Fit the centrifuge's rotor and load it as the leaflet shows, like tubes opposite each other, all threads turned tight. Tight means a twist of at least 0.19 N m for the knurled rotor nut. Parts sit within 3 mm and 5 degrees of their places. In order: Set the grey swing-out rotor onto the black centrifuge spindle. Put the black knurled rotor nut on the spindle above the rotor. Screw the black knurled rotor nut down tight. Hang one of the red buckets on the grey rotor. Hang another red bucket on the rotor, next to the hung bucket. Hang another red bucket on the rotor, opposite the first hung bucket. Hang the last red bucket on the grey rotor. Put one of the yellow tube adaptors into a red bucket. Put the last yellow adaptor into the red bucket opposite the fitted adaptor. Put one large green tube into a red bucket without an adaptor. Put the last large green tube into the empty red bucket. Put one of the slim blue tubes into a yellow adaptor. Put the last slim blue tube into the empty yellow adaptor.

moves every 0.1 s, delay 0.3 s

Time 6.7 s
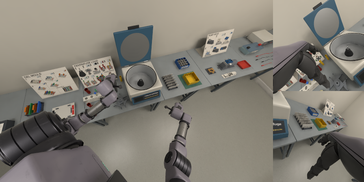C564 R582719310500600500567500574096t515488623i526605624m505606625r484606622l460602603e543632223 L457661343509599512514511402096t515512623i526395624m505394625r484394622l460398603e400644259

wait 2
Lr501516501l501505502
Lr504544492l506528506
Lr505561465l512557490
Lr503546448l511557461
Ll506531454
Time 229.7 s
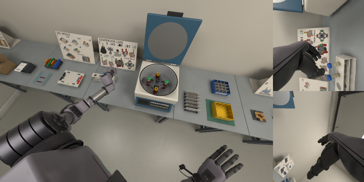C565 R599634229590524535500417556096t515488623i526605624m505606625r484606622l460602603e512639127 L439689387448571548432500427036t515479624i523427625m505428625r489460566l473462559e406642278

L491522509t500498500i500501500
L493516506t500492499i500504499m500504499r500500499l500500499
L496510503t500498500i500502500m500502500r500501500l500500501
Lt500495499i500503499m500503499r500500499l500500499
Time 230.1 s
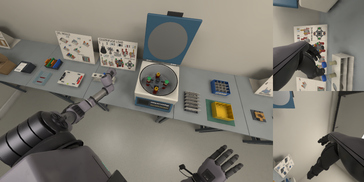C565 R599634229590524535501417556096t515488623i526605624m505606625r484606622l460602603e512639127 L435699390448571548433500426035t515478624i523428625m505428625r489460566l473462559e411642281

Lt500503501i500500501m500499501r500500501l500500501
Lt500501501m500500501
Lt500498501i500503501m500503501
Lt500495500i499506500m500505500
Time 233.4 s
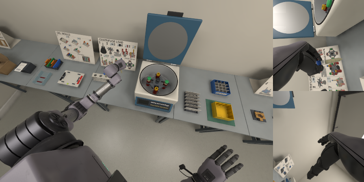C565 R599634229591524535501417556096t515488623i526605624m505606625r484606622l460602603e512639127 L469666390470570565409500458013t515468624i522440625m505438625r488458556l472461551e417642285

L545476498500515500500
L546475497500515499500
L545478497500515499500
L547482498500516500500
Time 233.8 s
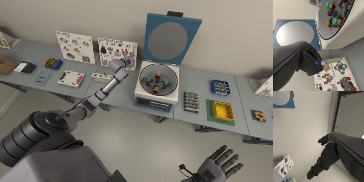C565 R599634229591524535500417556096t515488623i526605624m505606625r484606622l460602603e512639127 L486656389482571569403500475013t515468624i522440625m505438625r488458556l472461551e427643288

L548491498499516500500
L550499497499516500500
L550506497500516500500
L550510497500516500500
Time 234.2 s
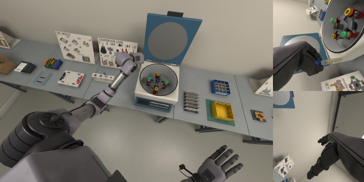C565 R599634229591524535501417556096t515488623i526605624m505606625r484606622l460602603e512639127 L507647388498570571400500498013t515468624i522440625m505438625r488458556l472461551e443642293

L548512498500516499500
L548512498500516499500
L546512498500515500500
L542512498500514500500
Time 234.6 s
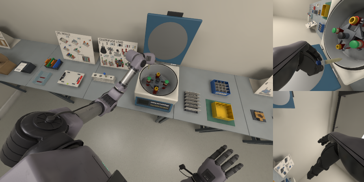C565 R599634229591524535501417556096t515488623i526605624m505606625r484606622l460602603e512639127 L532649386517571569403500525013t515468624i522440625m505438625r488458556l472461551e463636296

L527514498500509500500
L512516499500504500500
L504512499
hold
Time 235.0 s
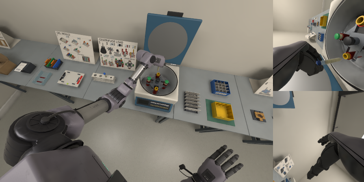C565 R599634229591524535500417556096t515488623i526605624m505606625r484606622l460602603e512639127 L551655385532571563411500545013t515468624i522440625m505438625r488458556l472461551e474628300

hold
hold
hold
L499501501
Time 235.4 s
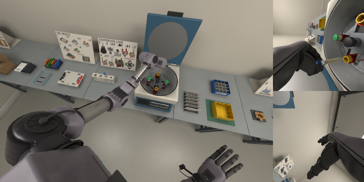C565 R599634229590524535500417556096t515488623i526605624m505606625r484606622l460602603e512639127 L553658385533570563411500546013t515468624i522440625m505438625r488458556l472461551e475627300

L499502501
L499503500500501501500
L499503500501501502500
L499503501
L499504501501500501500
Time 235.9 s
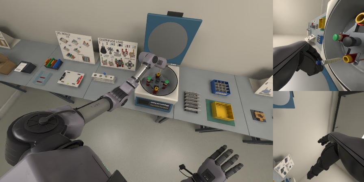C565 R599634229590524535501417556096t515488623i526605624m505606625r484606622l460602603e512639127 L553659385533571563411500546013t515468624i522440625m505438625r488458556l472461551e475627300

L499504500
L500505500
L500505500
L500506500
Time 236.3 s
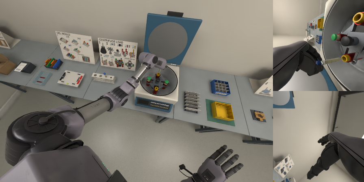C565 R599634229590524535500417556096t515488623i526605624m505606625r484606622l460602603e512639127 L552661385532570564412497547013t515468624i522440625m505438625r488458556l472461551e475627300

L500505500
hold
hold
hold
